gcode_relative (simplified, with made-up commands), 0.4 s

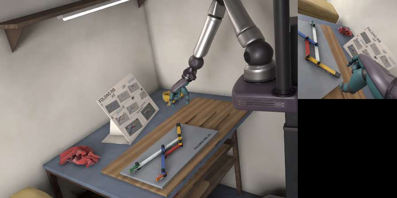R 484 -37 941, 0 -2 -100, 90 43 -1, 40, tips 15 9 124, 15 84 125, 7 44 74, -10 41 66, -21 39 59. Base. Camera -252 1378 1661, 50 -77 -38, -86 -47 -18

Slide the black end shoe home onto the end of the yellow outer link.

G91 G1 X-22.9 Y2.3 Z11.1 A0.0 B0.0 C0.0 S39.8
